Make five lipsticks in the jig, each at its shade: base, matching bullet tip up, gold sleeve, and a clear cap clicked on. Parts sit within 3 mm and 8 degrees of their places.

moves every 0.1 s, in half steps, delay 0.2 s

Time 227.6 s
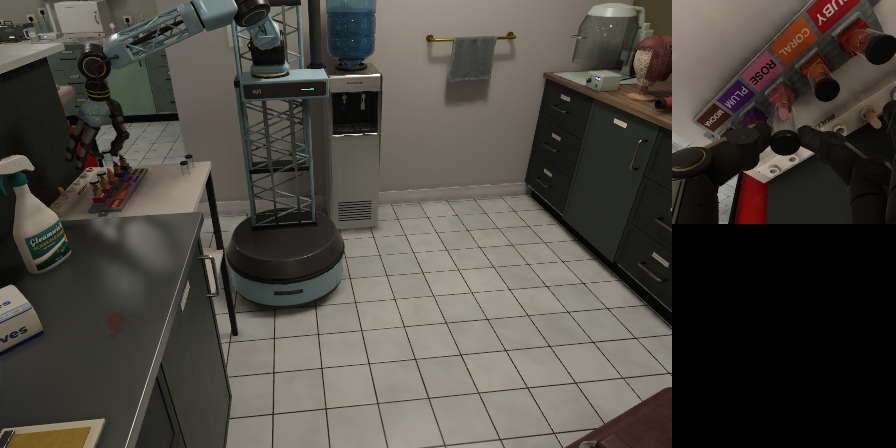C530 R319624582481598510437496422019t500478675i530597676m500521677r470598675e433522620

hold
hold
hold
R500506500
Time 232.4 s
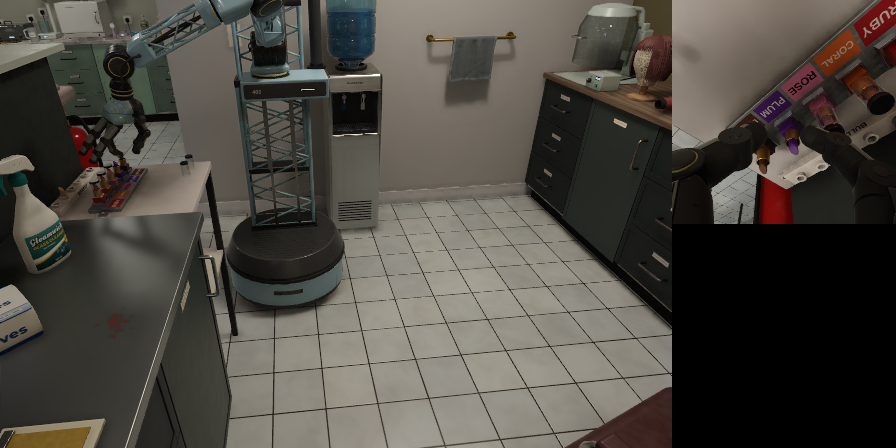C530 R334627593481598508437494422033t500471675i530624657m500527678r470624657e446516624

R589522550e571480530
R587528551e565484528
R580532547e559490527
R568534538e546496520
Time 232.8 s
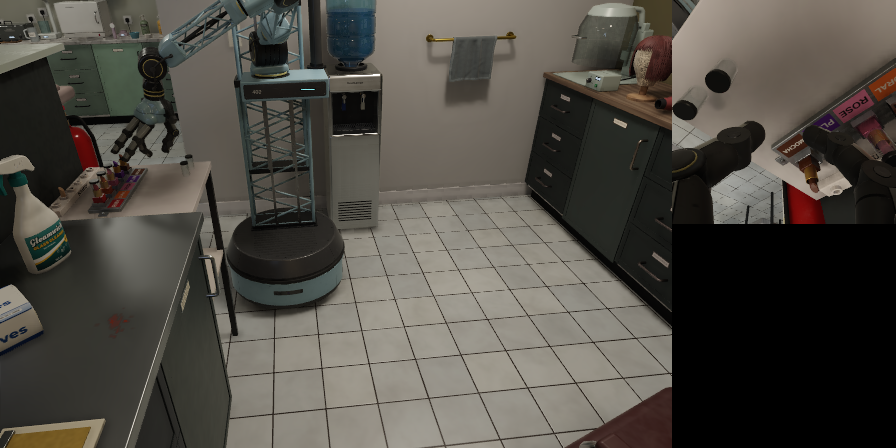C530 R353631604480598508437494422035t500470676i530624657m500528678r470625657e462510631

R553534529e533502513
R532528517e516504505
R513520509e504506498
R504510504502500498500e498506496
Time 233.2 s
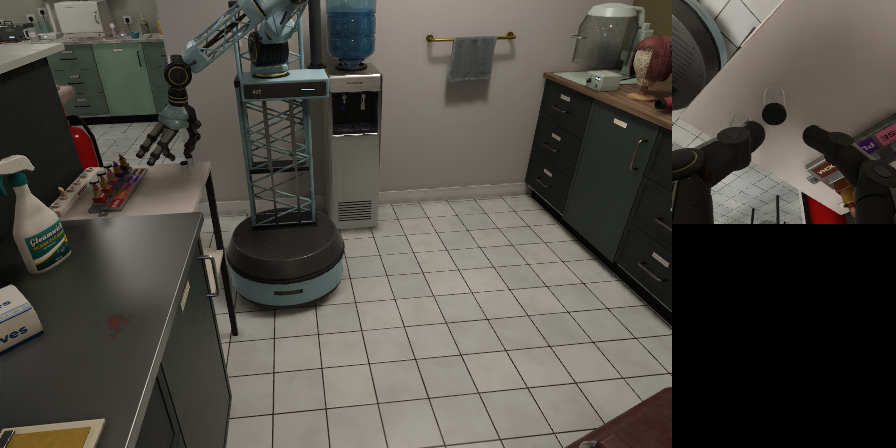C530 R367638611481598509437494422035t500470676i530624657m500528678r470625657e473508635

Re498504498
hold
R500500500
R500504500
